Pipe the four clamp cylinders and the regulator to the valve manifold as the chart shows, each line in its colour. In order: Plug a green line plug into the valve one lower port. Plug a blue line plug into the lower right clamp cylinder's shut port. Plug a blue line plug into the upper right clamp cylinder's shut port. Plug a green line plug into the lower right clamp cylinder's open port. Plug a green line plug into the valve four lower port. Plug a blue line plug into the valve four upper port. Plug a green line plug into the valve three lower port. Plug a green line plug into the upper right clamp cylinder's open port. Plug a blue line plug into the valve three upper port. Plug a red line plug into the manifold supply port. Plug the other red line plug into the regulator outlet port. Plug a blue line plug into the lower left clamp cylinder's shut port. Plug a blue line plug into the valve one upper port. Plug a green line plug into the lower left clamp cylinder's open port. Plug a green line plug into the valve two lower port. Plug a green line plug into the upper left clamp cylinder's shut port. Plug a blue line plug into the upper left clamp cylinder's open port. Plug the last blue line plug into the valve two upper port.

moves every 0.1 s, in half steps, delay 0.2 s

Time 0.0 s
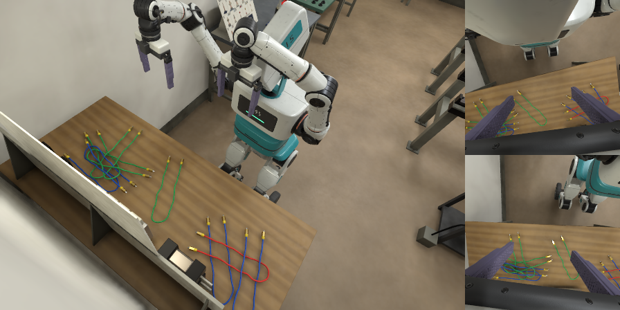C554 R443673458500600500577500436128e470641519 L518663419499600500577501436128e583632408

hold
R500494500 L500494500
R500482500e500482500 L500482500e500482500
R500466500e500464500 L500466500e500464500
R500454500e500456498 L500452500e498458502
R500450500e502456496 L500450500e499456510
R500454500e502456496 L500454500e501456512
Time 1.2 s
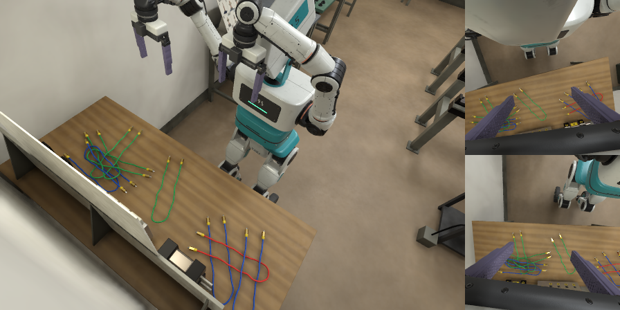C554 R443657458500600500577500436128e470625519 L518646419499600500577501436128e583615408

hold
hold
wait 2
R498498502498502500500
R495496506496506502500
R491496511494510501500
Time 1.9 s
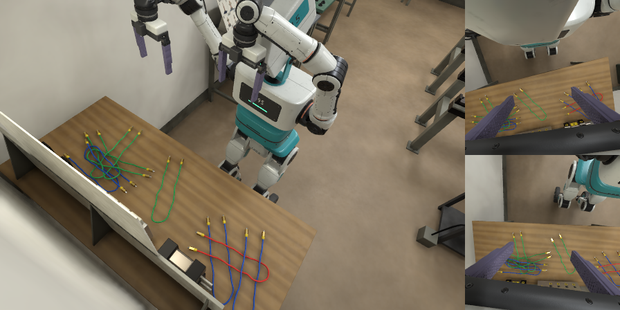C554 R443657458500600500577500436128e470625519 L518646419499600501577501436128e583615408

R488494515492512501500
R486494519490516503500e509502529
R483494522488520503500e512502536
R483492524486522502500e510506539
R479492526484526502500e507512545
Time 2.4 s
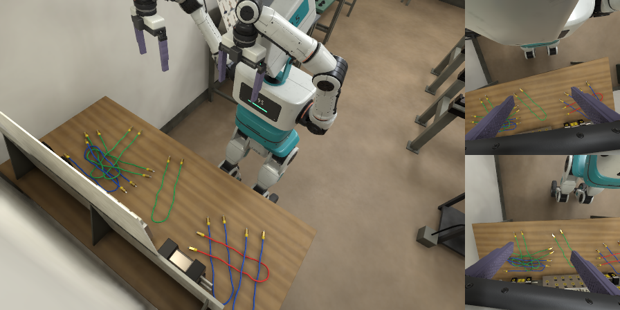C554 R440655462498600492568496427128e471626526 L518646419499600501577501436128e583615408

R477494530482528500500e508516549
R476494532478530499500e510520553
R476496534476532499500e510526555
R474498533474532497500e508532557
R475500529473532493500e506536557
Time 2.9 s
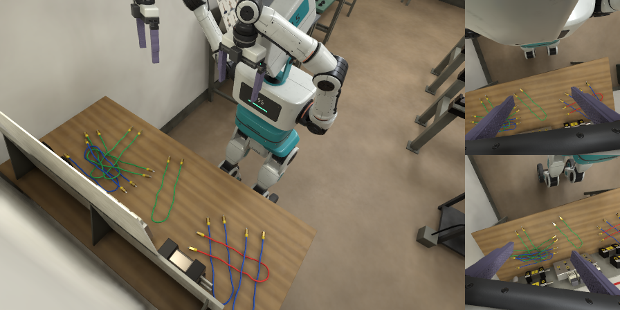C554 R434654469494597477550483415128e473629537 L518646419499600501577501436128e583615408

R475504527469532490500e506542557
R475506523469532488500e504550555
R478508520467532486500e500552550
R478514514468534482500e499556546
R479520508470534478500e493562540
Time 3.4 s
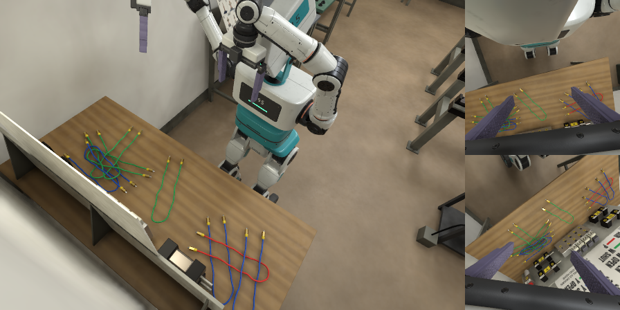C554 R427654477489586451516453413128e474643556 L518646419499600501577501436128e583615408

R481530504473534473500e490564533
R484542500476536465500e487566527
R489556495483540458500e484566520
R495570487489542452500e479564512
R502578482496542451500e479560506
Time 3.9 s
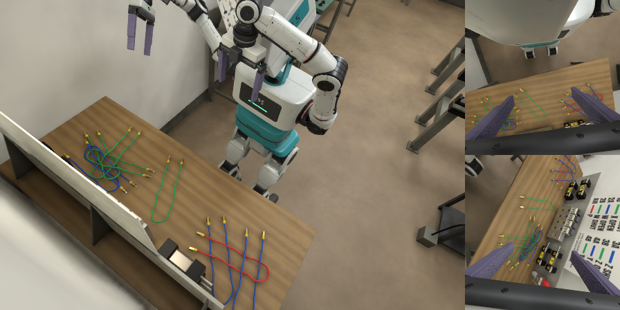C554 R422661479490574434478433429128e472658564 L518646419499600501577501436128e583615408

R507580477502540450500e474552495
R513578473508540451500e471546489
R518576470511538453500e470542484
R524570466513538457500e470536480
R526566463514538461500e470532478
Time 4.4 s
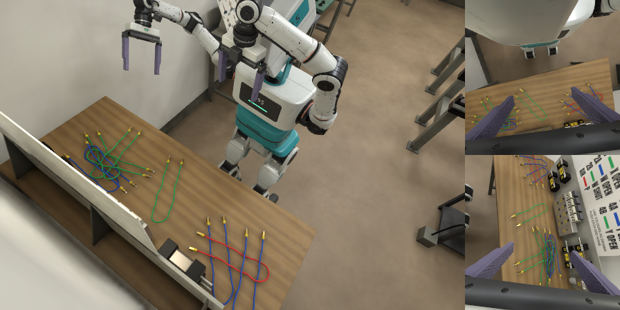C554 R423684472499576435422458453128e464676563 L518646419499600501577501436128e583615408

R529560461514536465500e467530474
R531554461516536470500e467526472
R533548461517536474500e471516471
R533542461517534478500e471510469
R532538465514534481500
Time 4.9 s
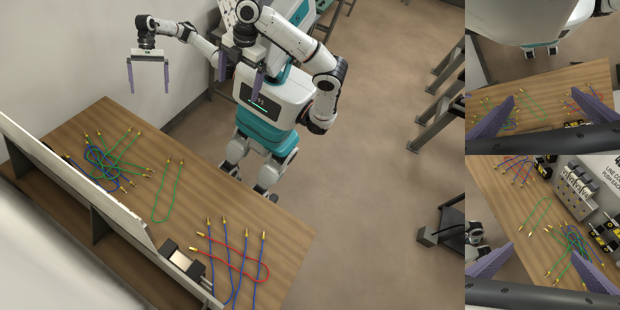C554 R430700463504583444403490478128e457683558 L518646419499600500577501436128e583615408

R530532469514534485500
R527528471513534489500e478502465
R525524475513532491500e479488469 Le502496498
R523520478513532495500e487484474
R522518480510534497500e483484470
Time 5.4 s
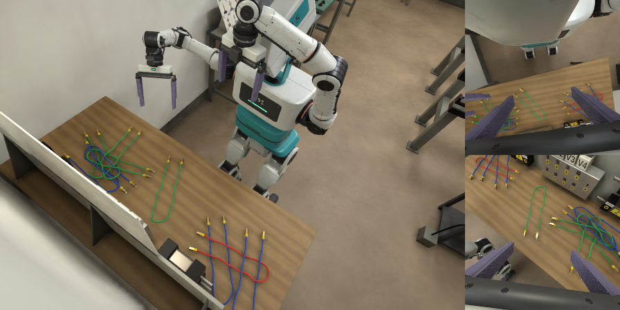C554 R439710453501590456401507511128e450684549 L518646419500600500577501436128e583615408

R520518482510532499500e487482474
R515516488508530501500e490478479
R511510491506526503500
R509508493504524502500
R509508495504522504500e494484483
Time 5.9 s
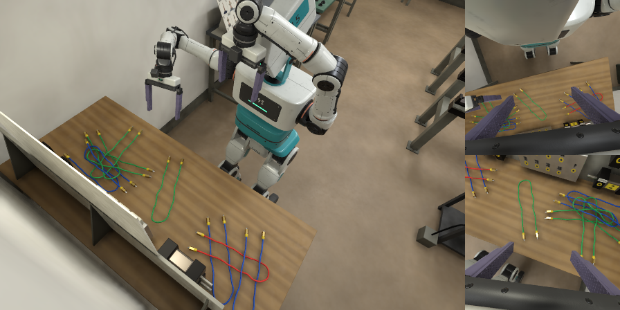C554 R444715449491593465409506540128e446680542 L518646419499600501577501436128e583615408

R506506497502520504500e497484492
R504502498500516504500
R502502498502514504500
R502502498502512502500e497488492
R500502498500508502500
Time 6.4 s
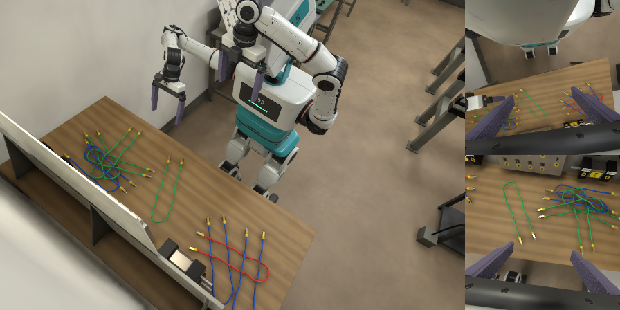C554 R446717447481594470418502558128e445676538 L518646419499600500577501436128e583615408

R500500500500506502500
hold
hold
R500502500500500500460 L503506494500492500460
R500502500500500500460 L509514489502482498460
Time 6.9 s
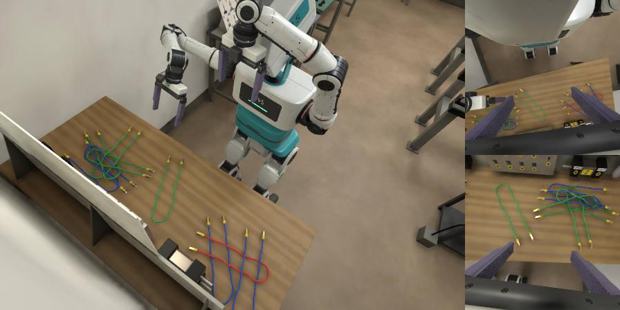C554 R446717447477593473423500564128e444674536 L518646419499600501577501436128e583615408

R502500500500500500460 L517524478504470498460
L522534468504456498460
R500500498500500500460 L529542459504444496460e549498475
R500500500500500500460 L533550455506436497460e552504464
R500500500500500500460 L533552453508432499469e553516442
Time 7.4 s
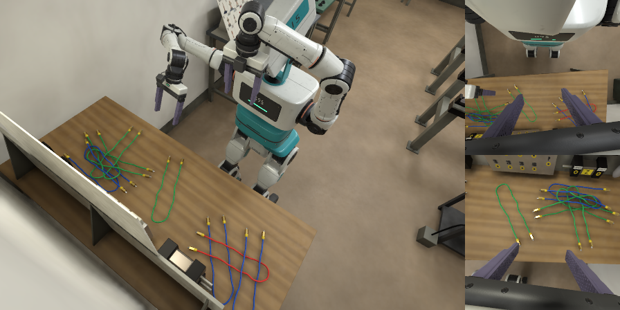C554 R446717447477593473423500564083e444674536 L522653413500600503592501460067e592615402

R500500500500500500471 L532552451508432501500e553522438
L532552451508432501500e555526442
R500500500 L531552453508432501500e557530444
L532554451508432501500e557538440
L532554449508432503500e560542447
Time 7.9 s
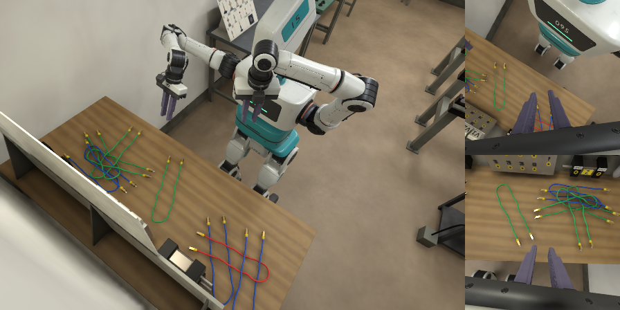C554 R446717447477593472423500564026e444674536 L531668400497599510597501524026e607621386

R500500500 L530552449506432505500e562546451
L530550451506432505500e560552452
L530552451506432505500e561556459
L530554447503432506500e562552471
L530552447503430506500e561552477
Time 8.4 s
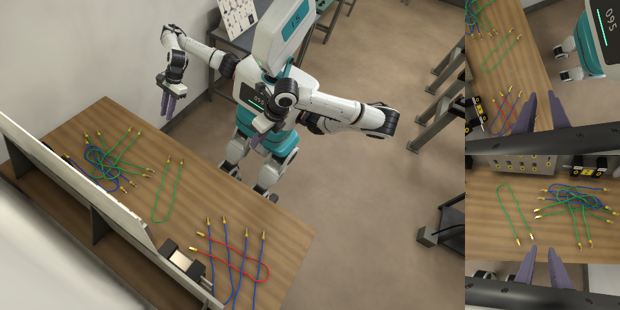C554 R446717447477593472423500564026e444674536 L540682387485598512563500578026e624635373

L530550447501430506500e558552483
L530552447501432508500e554556486
L532554445499432508500e551556490
L532552445499432508500e545558491
L532552445499432508500e537558492
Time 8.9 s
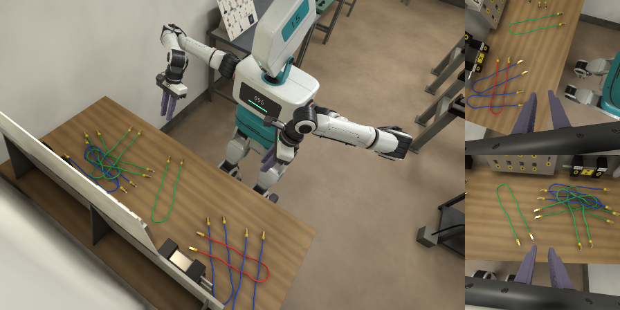C554 R446717447477593472423500564026e444674536 L548697372474596500501500600026e641650368

L535552444497432506500e534544500
L535550444495432506500e530536503
L530544451495440506500e520538498
L527538461496450504500e513532495
L519526472496464502500
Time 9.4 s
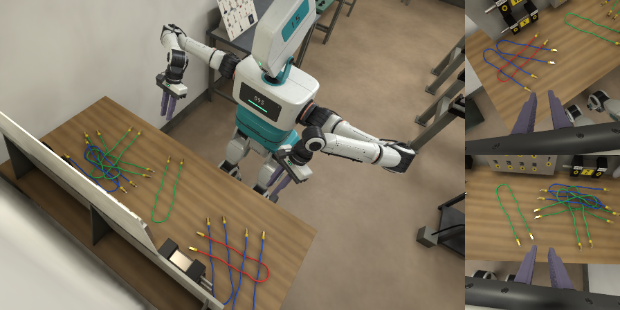C554 R446717447477593472423500564026e444674536 L557710358472594482446500584026e649661368

L512516483498478502500
L507508491498490500500
hold
L500500500500500500500
hold
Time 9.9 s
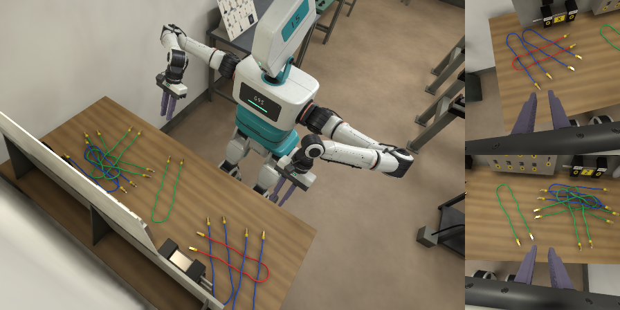C554 R446717447477593472423500564026e444674536 L561717351477593472423500564026e651666367

hold
B500500496
B500500489
B500500481
B500500474
R500500502 L498500500 B500500467
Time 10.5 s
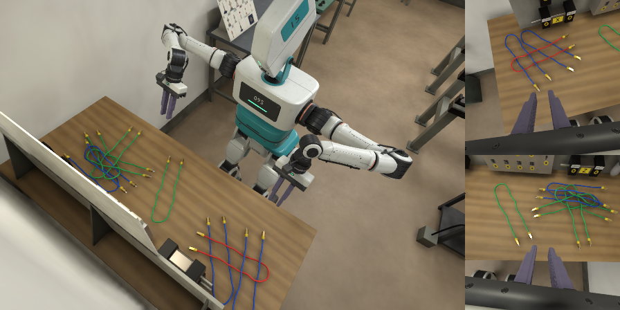C554 R445717451476593473425500567026e446674540 L557717351476593473425500566026e647666365

B500500460
L498500502 B500500453
B500500447
B500500442
R500500502 B500500437
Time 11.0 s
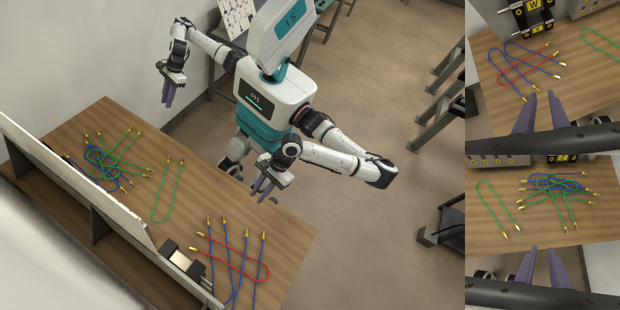C554 R443717472472593477437500578026e458674559 L537717355472593477437500578026e628666353

B500500432
B500500428
B500500424
L498500500 B500500422
B500500420
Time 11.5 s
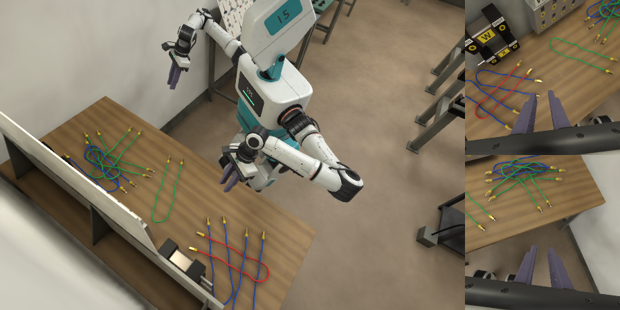C554 R445717502468593485457500590026e478675580 L509717366468593485457500590026e601666344

B500500419
B500500418
B500500419
B500500420
B500500421
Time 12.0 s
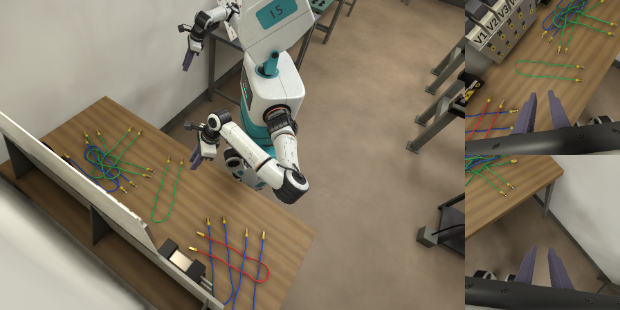C554 R461717542464593496490500600026e523675606 L475717392465593496490500600026e550666341

B500500423
B500500427
B500500431
B500500435
B500500439
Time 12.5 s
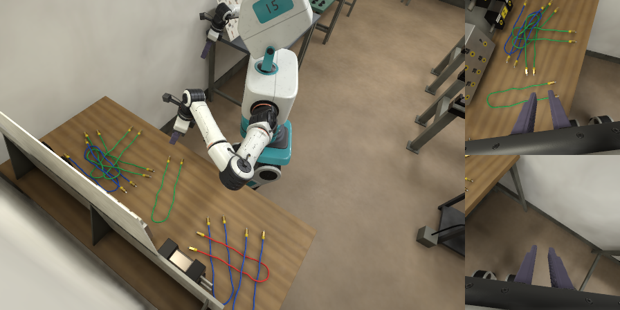C554 R485717570465593507519500598026e562675614 L455717423465593507519500598026e512666352

B500500445
L502498498 B500500451
B500500458
R498500500 B500500465
B500500471
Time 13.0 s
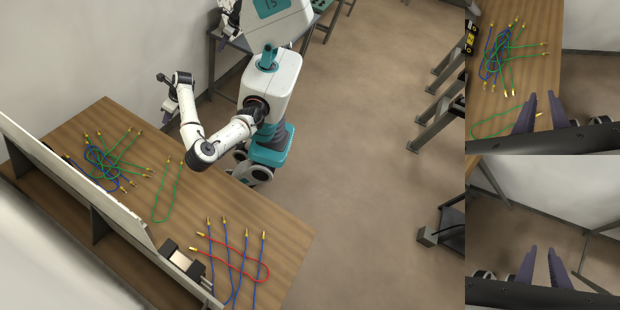C554 R506717585467593514539500592026e590675613 L447717447467593514539500592026e488666366

B500500478
R500500498 B500500486
R498500498 L500500498
B507500499
B521500500
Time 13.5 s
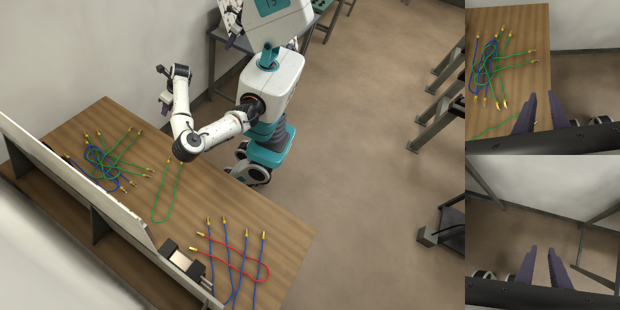C554 R513717589468593516545500589026e599674611 L445717455468593516545500589026e481666372

L496502502 B533500500
B536500500
B526500500
B511500501
B501500505
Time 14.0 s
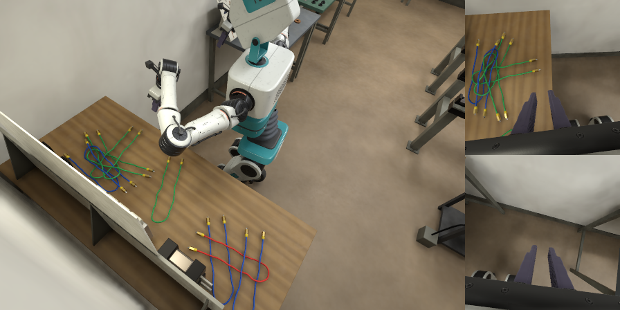C554 R499717596468594516545500589026e586674617 L432717462468593516545500589026e468666378

B500500511
B503500518
B505500526
B507500533
R500500498 L500500498 B509500540
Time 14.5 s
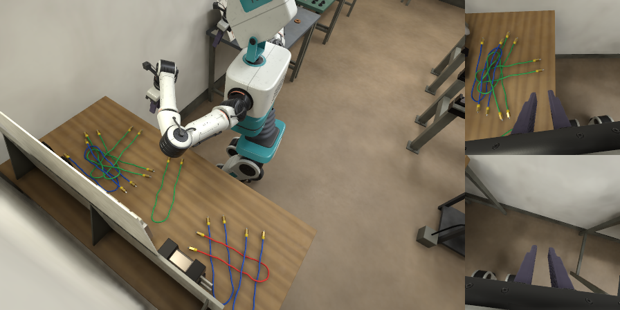C554 R492717593467593514540500592026e577674620 L432717456467593514540500592026e472666374

B511501546
L500502498 B512501551
B512501557
B513500562
R498498500 B514501566
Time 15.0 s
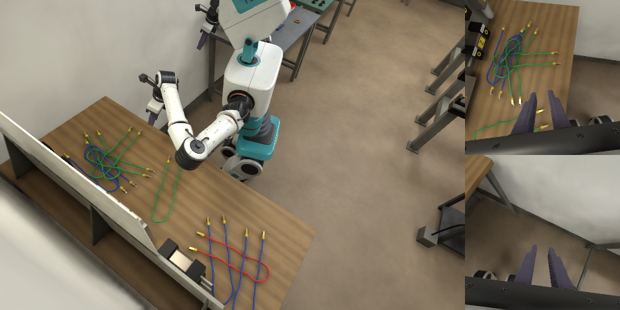C554 R471717583465593509525500597026e554674623 L433717438465593509525500597026e484666365

R498500500 B515501570
B516501574
R500500498 L500500498500498500500 B517501577
B517501580
B517501581
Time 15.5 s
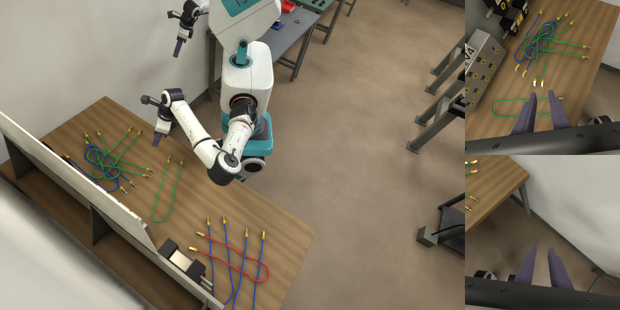C554 R439717560464593499498500600026e510674620 L442717410464593500498500600026e510667353

B518501582
B518502582
B518502582
B517501581
B517501580
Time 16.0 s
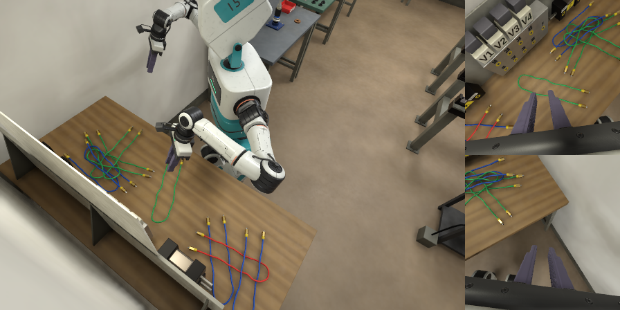C554 R409717518467593487464500593026e451674597 L463717378466593487464500593026e549667349

B517501578
B516501575
B515501571
B515501567
B514501563
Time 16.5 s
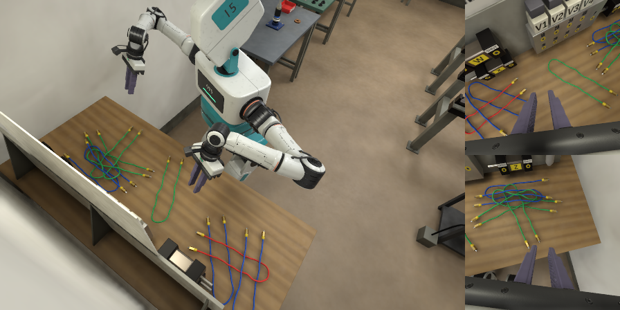C554 R397717477472593478439500579026e413674564 L489717359472593478438500579026e580667356

B513501559
B511501553
R500498502 B510500547
B509500541
R500500502 L498500502 B507500535
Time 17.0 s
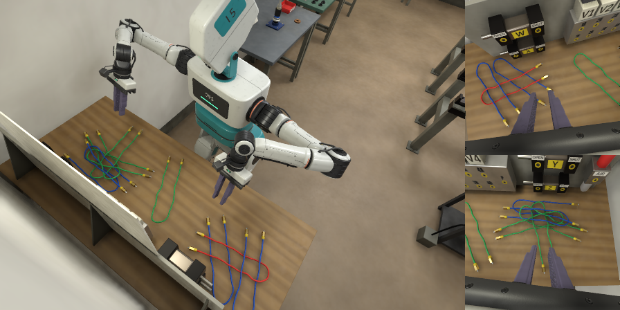C554 R396717445477593473423500564026e393674534 L511717350477593472423500563026e601667366

L498500500 B506500528
B505500520
B503500513
R498500502 L498500500500502500500 B501500506
hold
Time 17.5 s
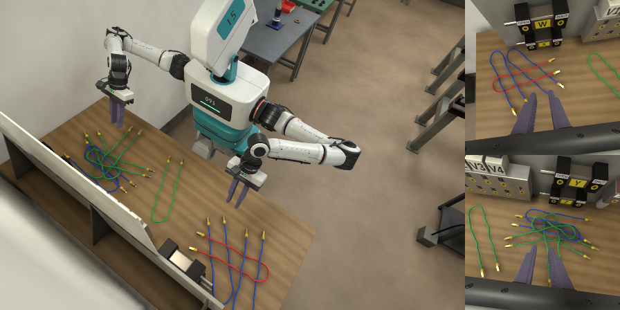C554 R397717431480593471417500556026e386674519 L521717347480593470417500555026e609666372

R500500502
hold
hold
R502504502500492500500
R502508504500482500500
R503514506500468500500
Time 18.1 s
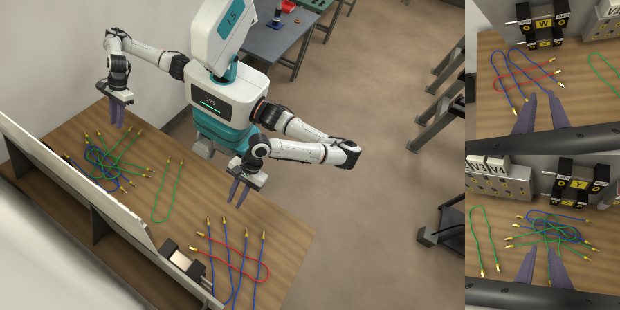C554 R397717431480593470417500556026e386674519 L522717347480593470417500556026e609666373

R505518511500456500500
R504524515500444500500
R506528517502434500500
R506530519502430500500
R508530519500430500500
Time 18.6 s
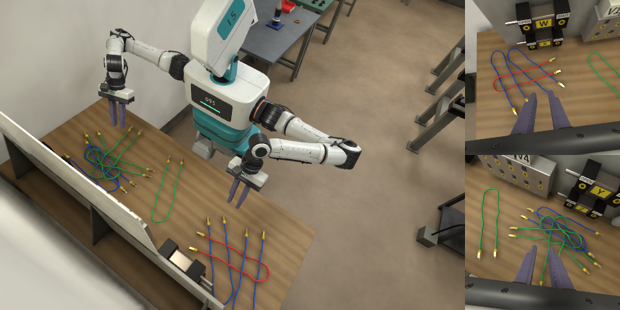C554 R398722434493594465402500518026e389681529 L522717347480593470417500556026e609666373

R508530519500430500500
R508530521502430500500
R505530523502430500500
R505530525502430500500
R505530525500430500500
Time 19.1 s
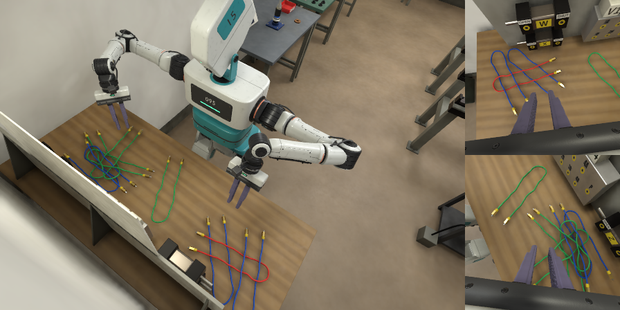C554 R400730439514594468409500459026e391684533 L522717347480593470417500556026e609666373

R505530523500430502500
R505530525502430502500
R503530525502430502500
R501530524500430502500e491492475
R501530526500430500500e491492477
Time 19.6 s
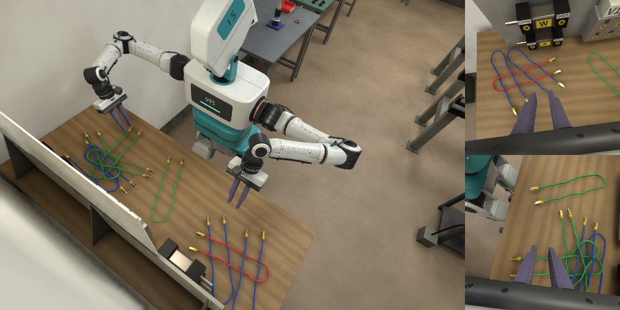C554 R401738446530594485454500411026e389685530 L522717347480593470417500556026e609666373

R499530526500430502500e491494475
R499530526500430502500
R499530524500430502500
R499530524500430500500
R497530526500430502500
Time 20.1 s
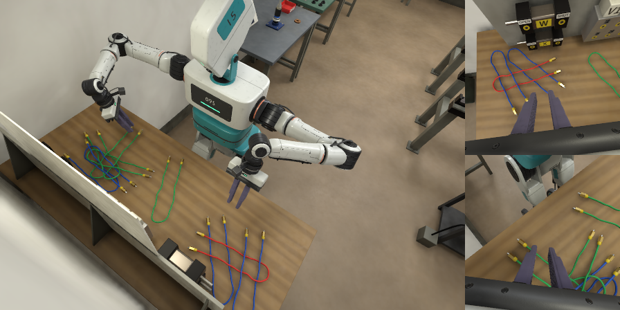C554 R402747453532594508526500404026e386683522 L522717347480593470417500556026e609667373

R495530524500430502500
R496530522500432500500
R496532522500438500500
R496532518498450502500e499500492
R497528512498462502500e499500492
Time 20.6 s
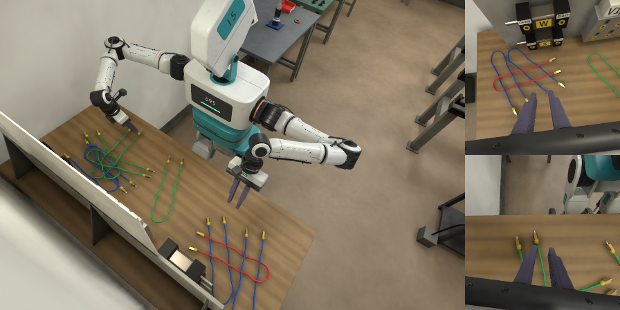C554 R401755459521595525576500435026e384684517 L522717347480593470417500556026e609666373

R497522506500476500500e499500494
R500516504500488500500
R500508500
hold
hold
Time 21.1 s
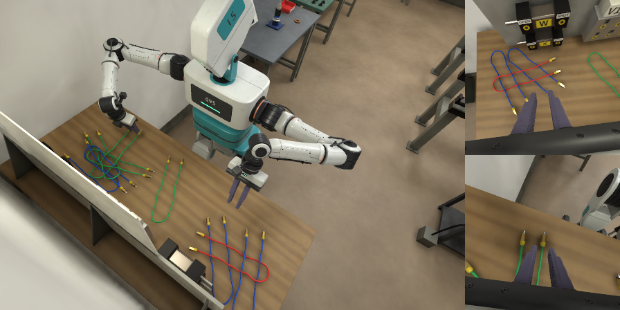C554 R400762462512595529593500463026e384684516 L522717347480593470417500556026e609667373

hold
R503508508
R506518517
R509528523502502500500
R511536525
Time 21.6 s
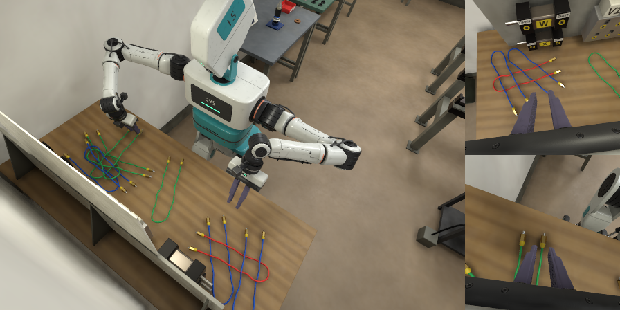C554 R401764463512595529593500463026e384685516 L522717347480593470417500556026e609667373

R510536521
R505530511
R502522504
R500514500
hold
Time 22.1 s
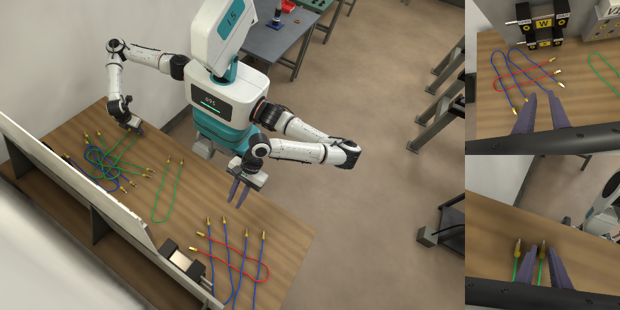C554 R403773468512595530592500462026e385687519 L522717347480593470417500556026e609667373

hold
R500500500500500500474
hold
hold
hold
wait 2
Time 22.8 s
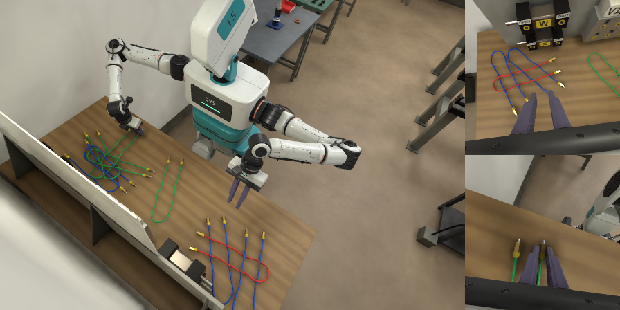C554 R403774468512595530592500462015e385688519 L522717347480593470417500556026e609667373

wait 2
R505494507502500498500
R512486515506502497500
R521478531513502495500
R531470542517504492500
R545466545521506490500
R559468545521508488500
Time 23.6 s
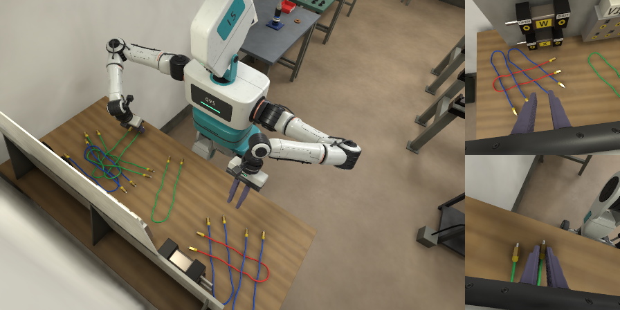C554 R405771472514593534592500461015e385687520 L522717347480593470417500556026e609667373

R575474535521510488500
R586480524519514490500
R590484504515518492500e488498464
R592488486509522493500e487494458
R590490468502526496500
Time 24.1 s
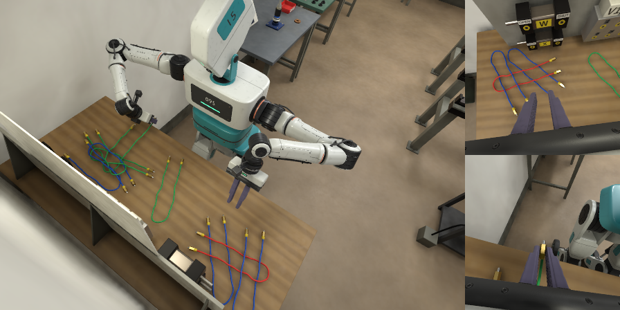C554 R425763482527582550588500452015e384687516 L522717347480593470417500556026e609666373

R586488453498528498500
R579488441496530500500
R572488432496530504500
R567490425493530505500e495490435
R563490421491528505500e498484431
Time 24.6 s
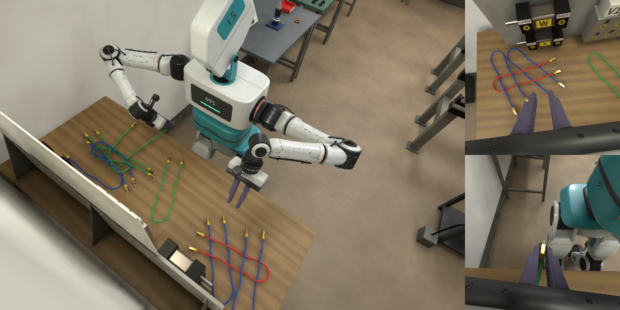C554 R448759471539582543573501432015e381687501 L522717347480593470417500556026e609666373

R560490418491528505500
R558492416491530507500
R558492416491534509500
R558490416493538509500
R556490418493540509500e518474432
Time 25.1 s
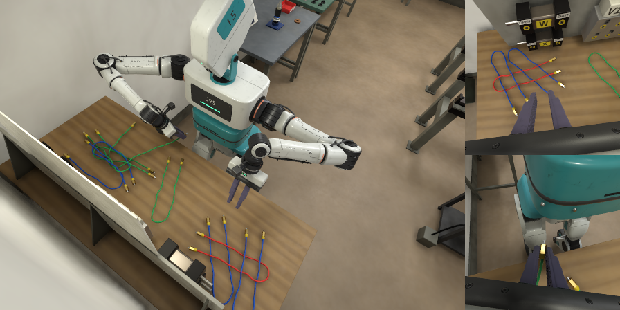C554 R464757452542586529555501416015e382684484 L521717347480593470417500556026e609666373

R551492425493540509500
R539494444495530507500
R524494465496520504500
R510496481
hold
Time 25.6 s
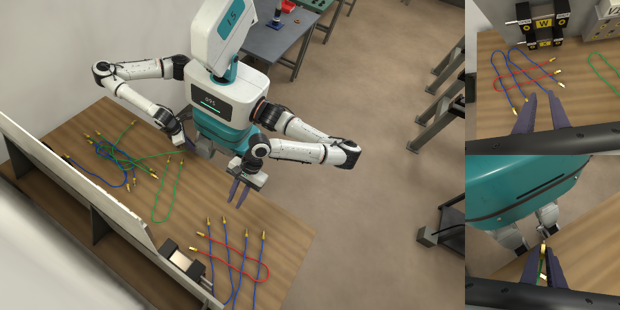C554 R478755432540591510522501402015e389678463 L522717347480593470417500556026e609666373

R500500498500500500500
hold
hold
hold
hold
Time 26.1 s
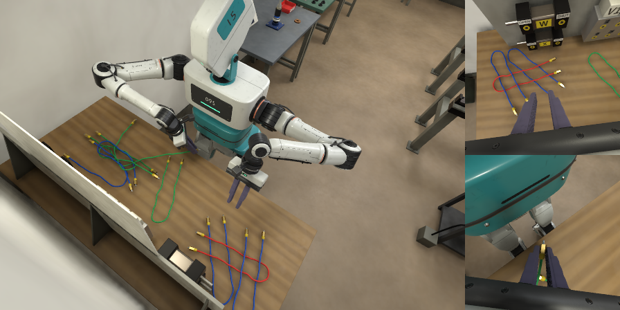C554 R479755430540591508519500402015e389678463 L522717347480593470417500556026e609666373

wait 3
R511502493500504500500
R524506481500510500500
R544512465500516500500
R558516452500520500500
R565514443498524500500e553494427
R568512437498528500500
